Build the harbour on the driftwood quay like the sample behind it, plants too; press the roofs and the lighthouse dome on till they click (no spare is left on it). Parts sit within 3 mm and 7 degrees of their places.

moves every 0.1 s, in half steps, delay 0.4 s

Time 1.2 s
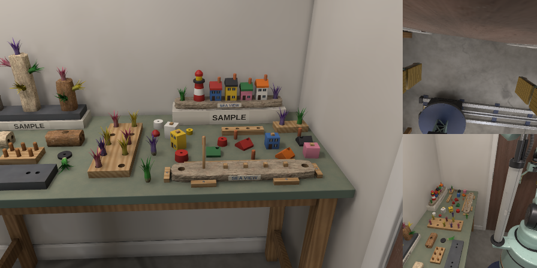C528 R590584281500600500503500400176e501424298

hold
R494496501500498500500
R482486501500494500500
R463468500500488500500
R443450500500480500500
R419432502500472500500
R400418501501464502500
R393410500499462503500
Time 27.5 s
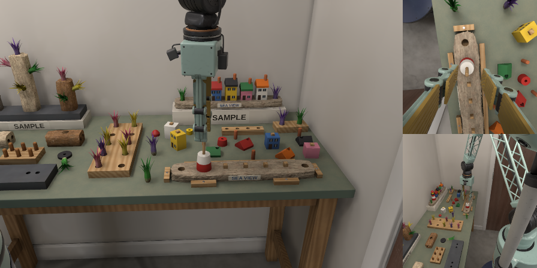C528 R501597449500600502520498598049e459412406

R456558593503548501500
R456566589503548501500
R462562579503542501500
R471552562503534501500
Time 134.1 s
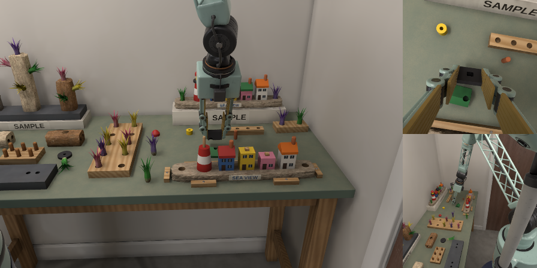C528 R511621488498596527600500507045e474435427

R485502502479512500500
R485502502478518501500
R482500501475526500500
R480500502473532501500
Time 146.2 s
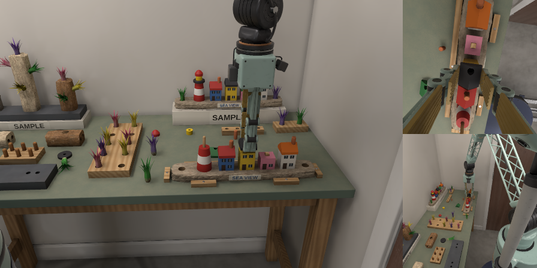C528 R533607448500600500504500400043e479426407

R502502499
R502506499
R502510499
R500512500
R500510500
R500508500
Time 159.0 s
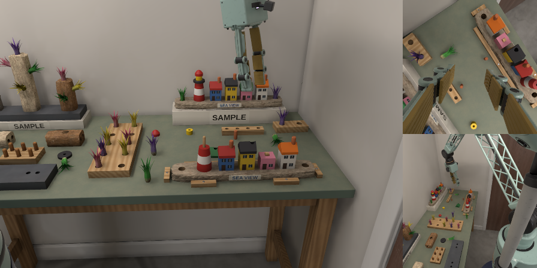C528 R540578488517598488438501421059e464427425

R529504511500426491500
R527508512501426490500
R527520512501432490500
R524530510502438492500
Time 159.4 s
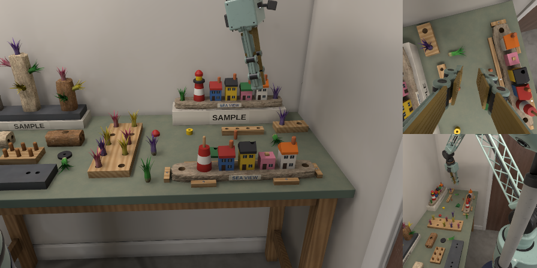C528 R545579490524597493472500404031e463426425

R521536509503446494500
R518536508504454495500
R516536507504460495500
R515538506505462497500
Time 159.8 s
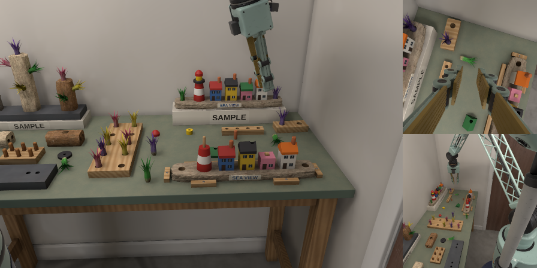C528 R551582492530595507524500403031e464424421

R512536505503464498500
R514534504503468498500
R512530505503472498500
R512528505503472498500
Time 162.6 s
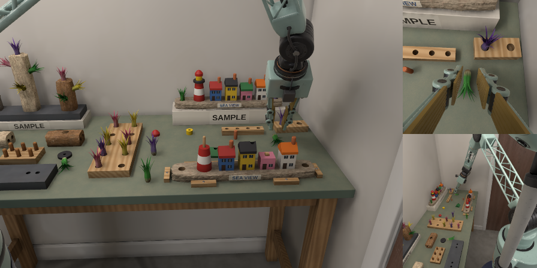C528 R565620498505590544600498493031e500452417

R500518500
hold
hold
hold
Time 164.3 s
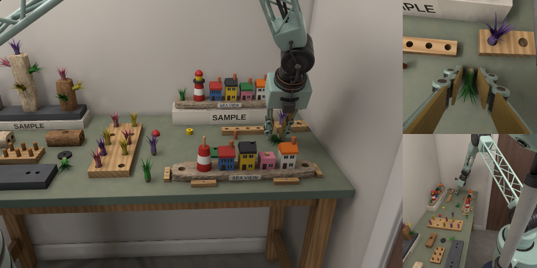C528 R565629499501591542600500497027e504460421

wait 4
R500486500
R500472500500500500496
R499450498496500500508
R497438499491500500500
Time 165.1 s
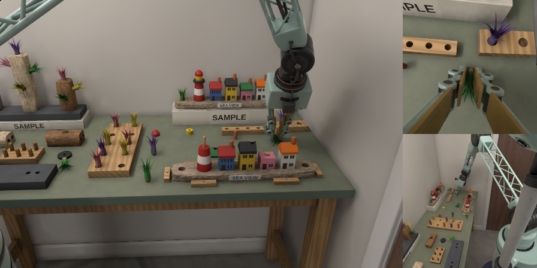C528 R565629499501591542600500497017e504460421

R488442500485498502500
R480462502482500501500
R467484502480500502500
R454496500478500501500
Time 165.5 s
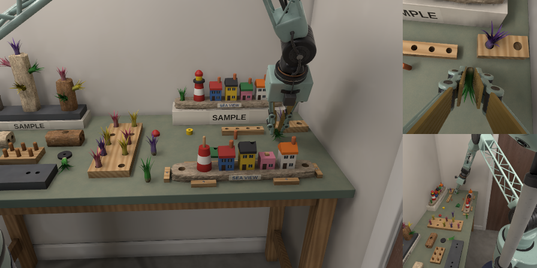C528 R565622499502591540600499497016e502456420

R443502500477500499500
R436502499473500501500
R432500501469504501500
R432502501465512503500
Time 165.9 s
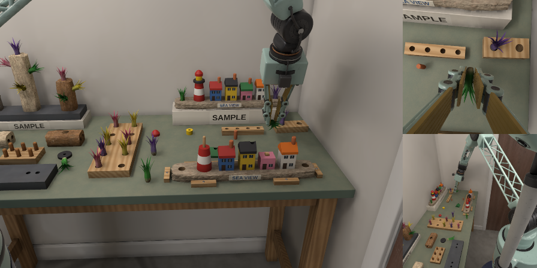C528 R558615498501596527600500498017e493449423

R432500501462522505500
R436500499460532506500
R436500499457542508500
R433502499458550512500
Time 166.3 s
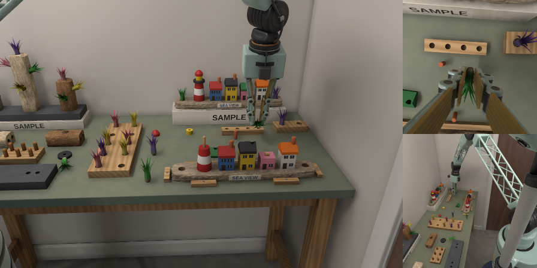C528 R546615498501599510600500495017e486448430

R431502500461552517500
R431502500463554520500
R430502502465554527500
R429504501466554530500
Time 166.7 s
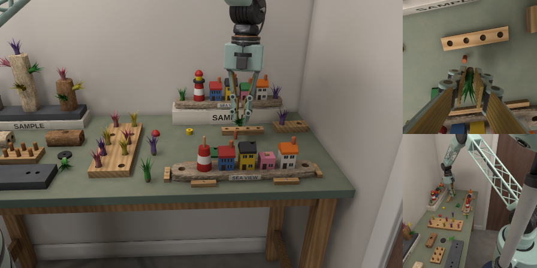C528 R532614498495598483595499469017e478453442

R431502500471556534500
R431500500475556537500
R438500500479556539500
R444502502482556542500
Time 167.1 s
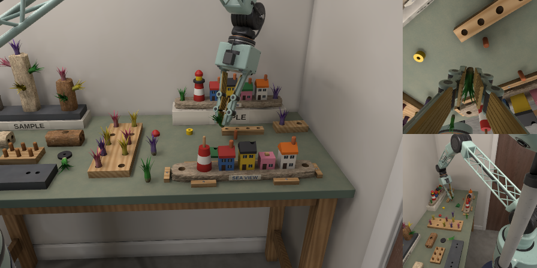C528 R517614498472589464576497435017e480468452

R460502502487556542500
R472502504489552543500
R486512503495542540500
R494526501498532533500
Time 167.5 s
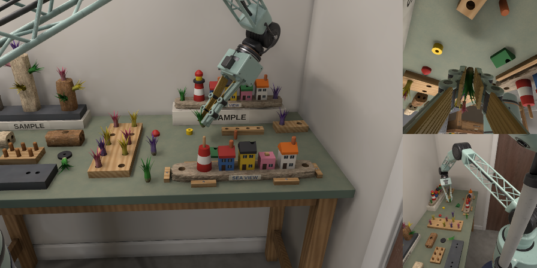C528 R503614498440573467545497411017e489483454

R498546501499520523500
R500562500499510514500
R500558500
R500538500
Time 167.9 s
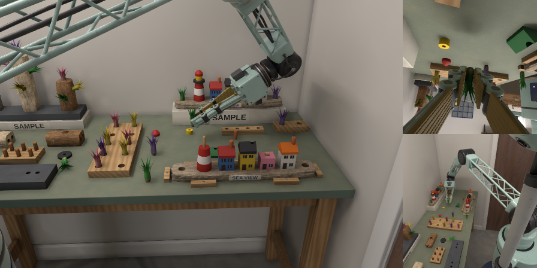C528 R498616498415551486515497401017e502496448

R498516501
hold
R500498500502500499500
hold
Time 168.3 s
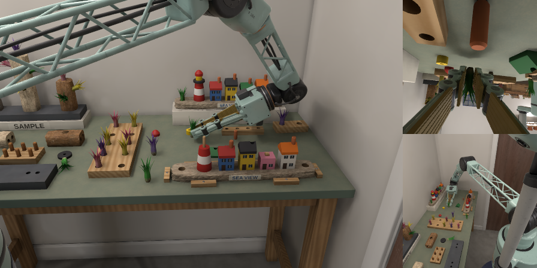C528 R498627498410542490509497400017e508512447

hold
R500504500500500496500
R500506500499500494500
R497506499500500496500
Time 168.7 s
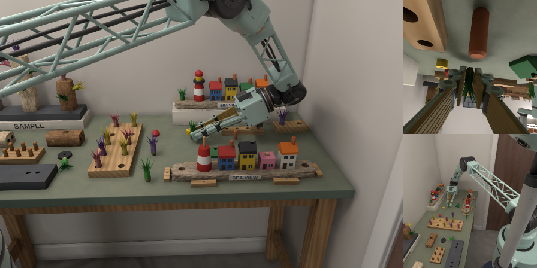C528 R498628498410543491509498400017e509513447

R497506499
R500506500
hold
R500504500
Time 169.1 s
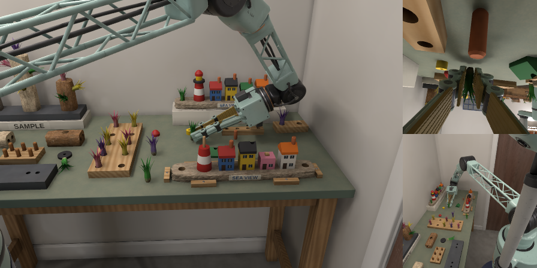C528 R498629498411545491509498400017e508511447

R500502500
hold
hold
R500500500500500500512
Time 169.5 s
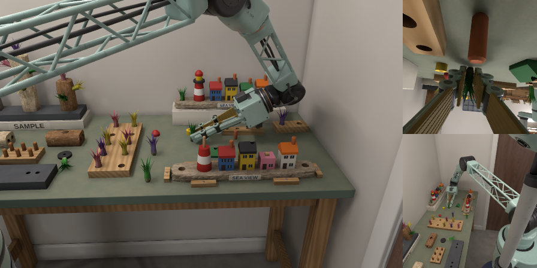C528 R498630498411546491509498400017e508512447

hold
hold
hold
hold
hold
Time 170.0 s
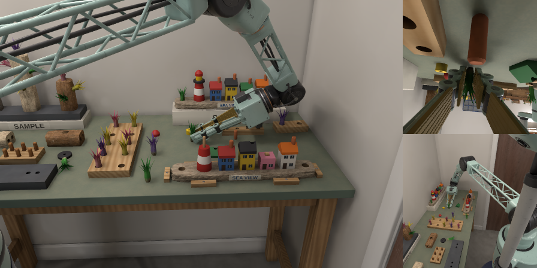C528 R498630498411546491509498400019e508512447

hold
hold
hold
hold
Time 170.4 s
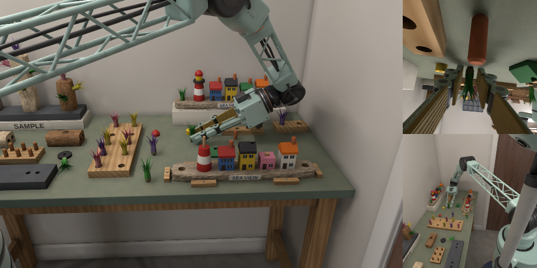C528 R498630498411546491509498400029e508512447

hold
hold
hold
hold
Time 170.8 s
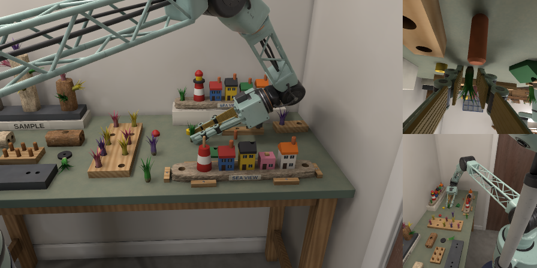C528 R498630498411546491509498400029e508512447

hold
R503498501500500500511
R507496501
R516492500
R523488501
R529484502
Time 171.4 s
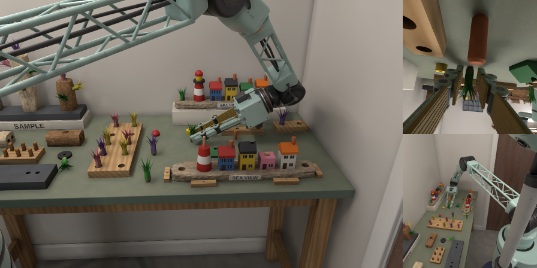C528 R498630498411546491509498400029e508512447

R531484503
R530484504
R524486502
R517490502
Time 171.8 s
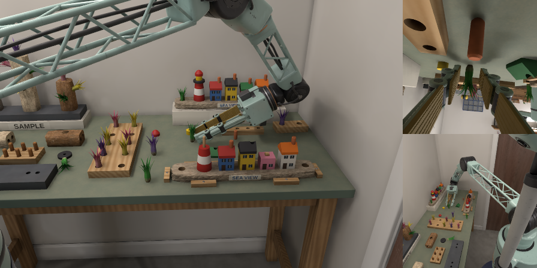C528 R502628498412546491509498400040e509513446

R512494500
R504490500
R500482500500500500500
R497464499502500495500
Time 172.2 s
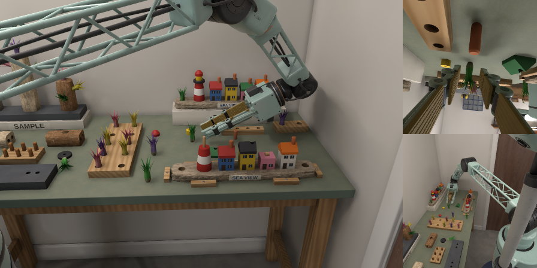C528 R508625499412546491509498400040e511515445

R495448498500498488500
R490438499500496479500
R487444501501494472500
R484458500500494468500
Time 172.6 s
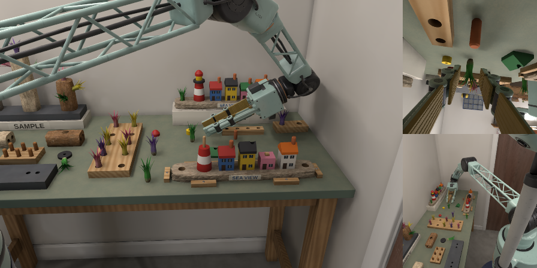C528 R509622499412546491509498400040e511514444

R483474498500494463500
R483490498502492462500
R483494498502492462500
R483500498501492461500
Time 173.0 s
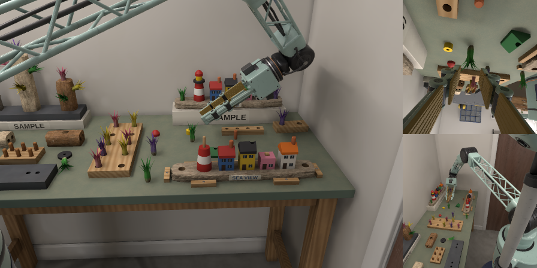C528 R506609499422562490511497401040e502487443

R483498498501492461500
R483498498503494460500
R485500497503494460500
R482498496503492460500
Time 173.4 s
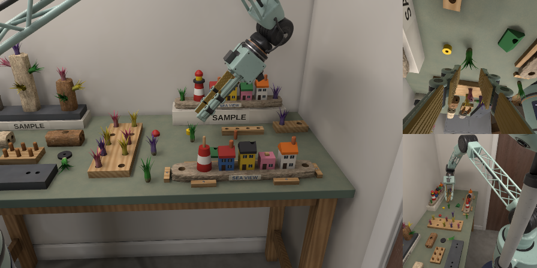C528 R503608498439578488514496401040e492470443

R481498499501492461500
R481498499502494462500
R484498500505494463500
R486498499504494466500
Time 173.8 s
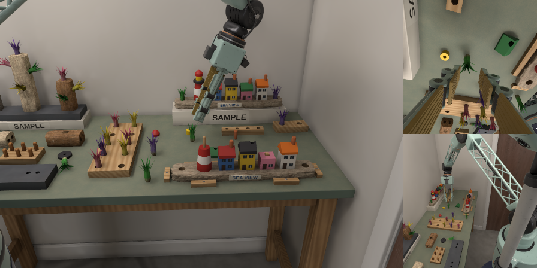C528 R499608497463592488516494402040e477451442

R486498499501496472500
R491502500501496481500
R496504500500498488500
hold
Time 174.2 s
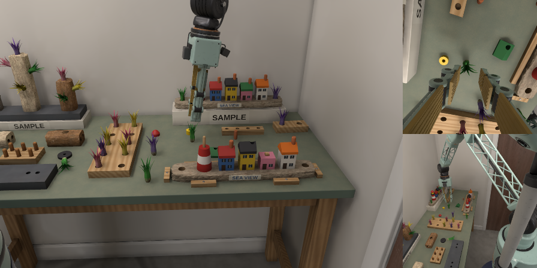C528 R495608497492599491519493402040e458435440

hold
R500500500
hold
R500500500500500500528
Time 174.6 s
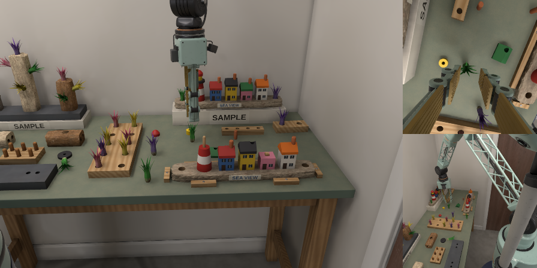C528 R493609497502600492520492402040e453433441

hold
hold
hold
hold
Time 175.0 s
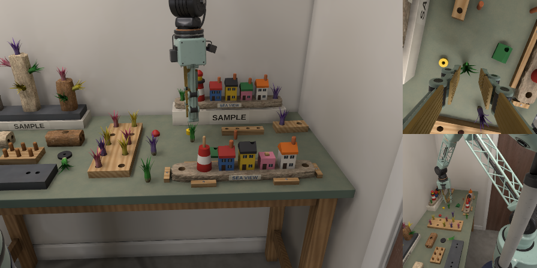C528 R493609497502600491520491402040e452433441

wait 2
R497500499500506500500
R496502500500512500500
R496506500499512498500
R498510501499510498500
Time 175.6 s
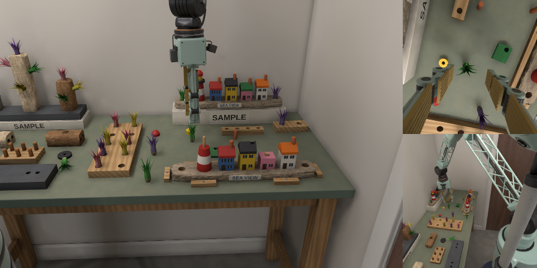C528 R493609497502600491520491402068e453433441

R498520501
R500530500
R500536500
R502532499
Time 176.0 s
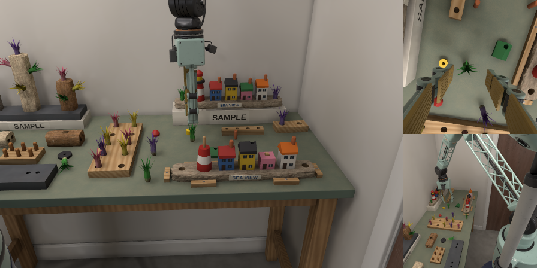C528 R493609497502600491513491401068e452433441

R500522500
R500514500
hold
hold
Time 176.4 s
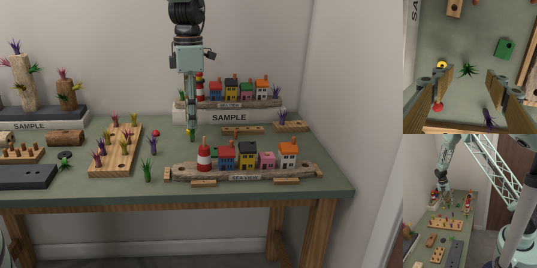C528 R492615497502600491511491401068e454437444

hold
hold
R500500500500500500484
hold
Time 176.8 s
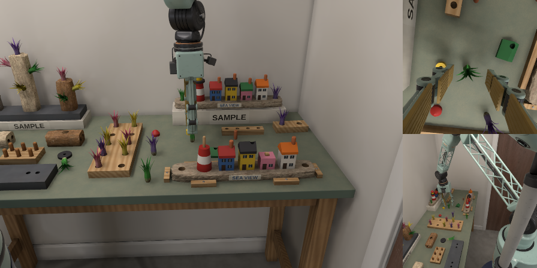C528 R492618497502600491511491401068e455439446

hold
hold
hold
hold
R500492500
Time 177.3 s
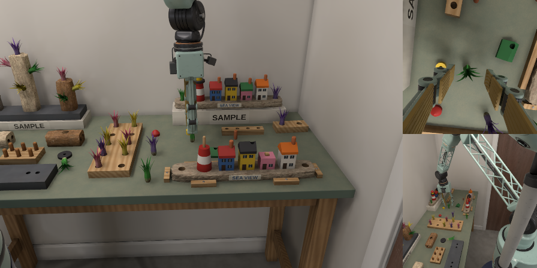C528 R492618497502600491511491401058e455439446

R499482498
R499462489500496500500
R498448476500492500500
R495444455500486500500
R492452433498478501500
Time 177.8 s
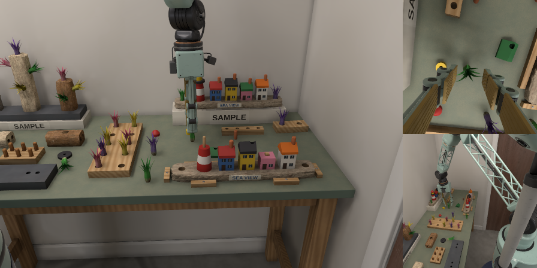C528 R492617497502600491511491401053e455438445

R489468410498470501500
R485484396497466502500
R486496389497464502500
R487500390497464502500
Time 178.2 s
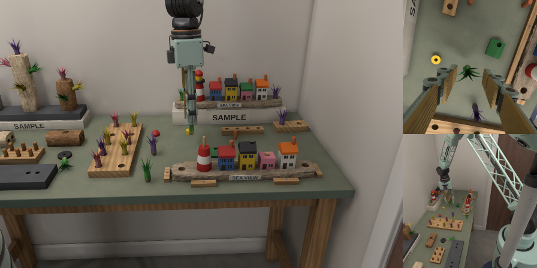C528 R492607490503600492520491402053e452430438

R488502392494464501500
R489508403494468501500
R491522423494474501500
R494532444496482500500
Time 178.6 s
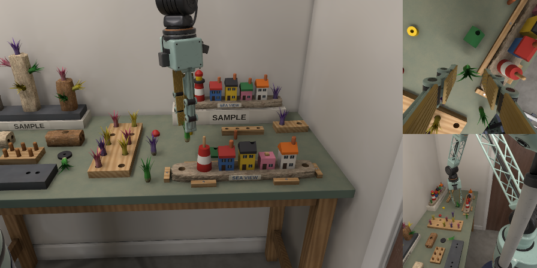C528 R489604464505600493547492412053e450417422

R495532471496490500500
R497522486496496500500
R499510498
R500504500
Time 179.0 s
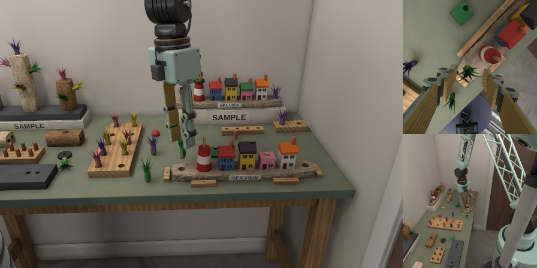C528 R487607448506600493563491423053e451414417

hold
hold
R502502499
R502506499
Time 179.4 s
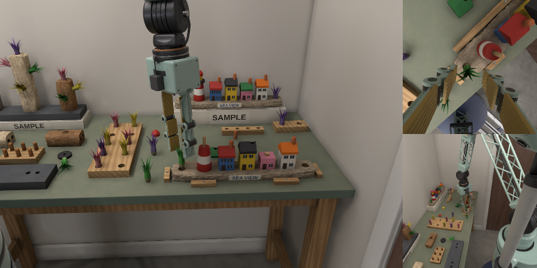C528 R487611446507599492566490425053e454417419

R501514502
R500520500
R500522500
R500520500
R500516500
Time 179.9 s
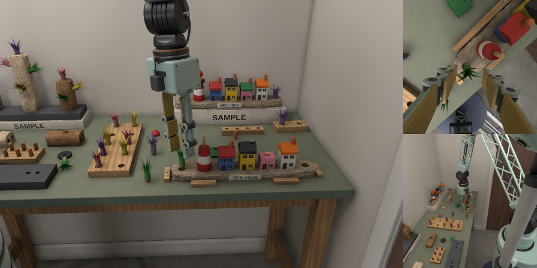C528 R487611445507599492565489425053e454417419

R500510500
hold
hold
hold
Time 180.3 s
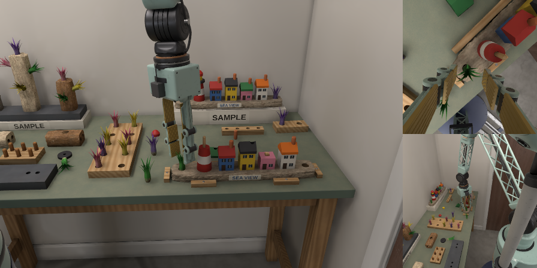C528 R487616445506599491565489425053e457420422

R500500500500500500512
hold
hold
hold
hold
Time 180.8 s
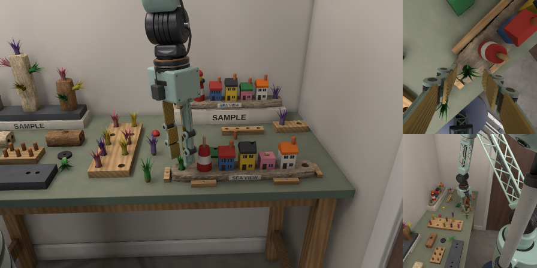C528 R487617445507599492565489425053e457421423

hold
hold
hold
R500492500500500500496
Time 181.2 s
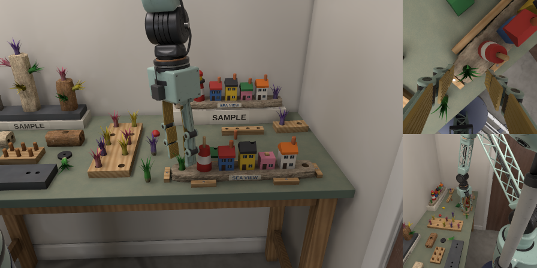C528 R487617445507599492565489425066e457421423

R500480500
R500460500
R498446501
R489442504498496501500
R477450508498492501500
R455466514499488503500
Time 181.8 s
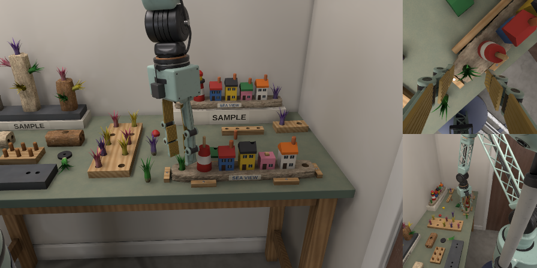C528 R487614445507599492565489425062e455418420

R433482519499482503500
R410494527500478504500
R397500533501474506500
R392500533501472506500
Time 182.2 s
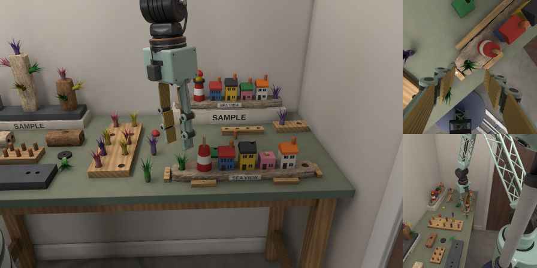C528 R484604446507599492567489427062e449412415

R391502534499472507500
R391500534500472509500
R389502535500470509500
R391502534499470510500
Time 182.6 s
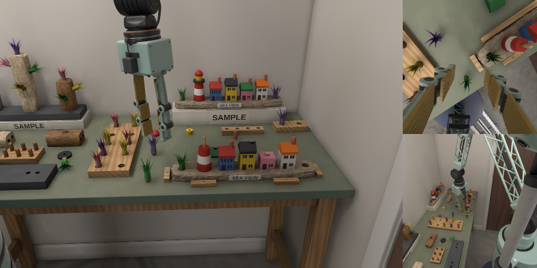C528 R466601451507600493578490439062e437409417

R389502535499472510500
R391502534500472512500
R391506534501472511500
R391520534499472510500
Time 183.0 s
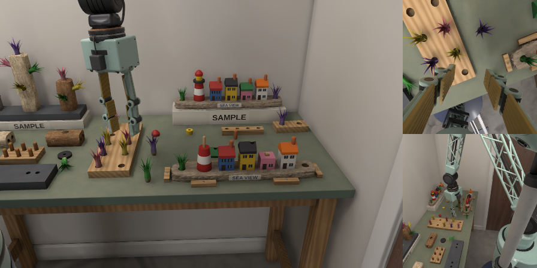C528 R443601459506600493590492457062e422407423

R391534534499472510500
R398552532499474510500
R412564526500476509500
R432566522499482507500
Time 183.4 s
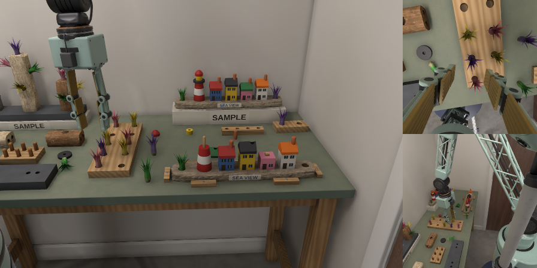C528 R419601466504600493597494478062e407408428

R455558514499490507500
R477542508501496506500
R493526504503498505500
R498512501
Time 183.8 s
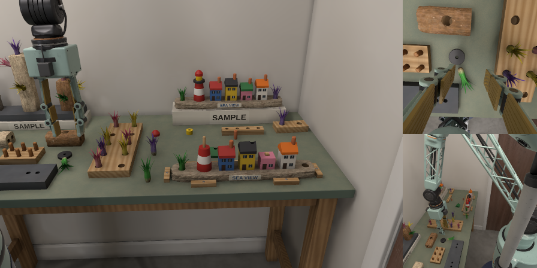C528 R397612472503600491600497498062e394416440

hold
hold
hold
R501500502500500500490
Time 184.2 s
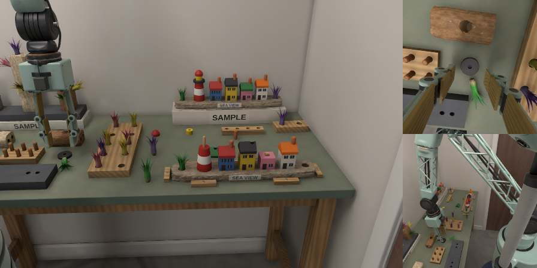C528 R391621474502600490600499503062e390423449

R502502503
R502504503
R499510503501500502500
R499518503
